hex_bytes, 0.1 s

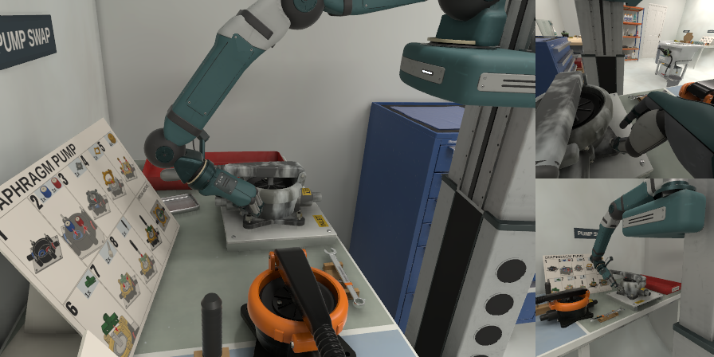R -23 396 754, 25 80 55, 89 4 -46, 10, tips 15 29 125, 15 65 126, 6 43 75. Base. Camera 478, 2 39 92, 100 -4 0

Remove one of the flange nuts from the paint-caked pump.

7ED7F38607D78087F0E36800800800800800800800800800800800800
